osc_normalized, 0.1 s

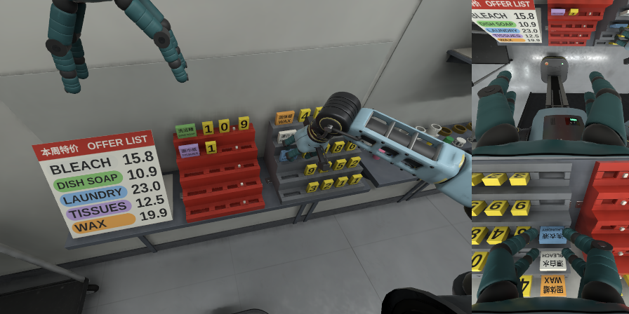R 510 -287 987, 39 0 -92, 0 100 0, 35, tips 19 -26 131, 19 25 131, -19 27 132, -19 -27 131. L 418 67 1319, 0 0 -100, 0 -100 0, 112, tips 19 66 131, 19 -66 131, -19 -66 131, -19 66 131. Base. Head -11 49. Camera 130 -17 1449, 65 -13 -75, -20 -98 0

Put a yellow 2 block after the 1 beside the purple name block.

[-0.024, -0.145, -0.025, 0.000, 0.000, 0.000, 0.38, 0.000, 0.000, 0.000, 0.000, 0.000, 0.000, 0.000, 0.000, 0.000, 0.000, 0.000, 0.000, 0.000, 0.000, 0.000, 0.000, 0.000, 0.000, -1.00, 0.000, 0.000, 0.000, 0.000, 0.000, 0.000, 0.000, 0.000, 0.000, 0.000, 0.000, 0.000, 0.000, 0.000, 0.000, 0.000, 0.000]
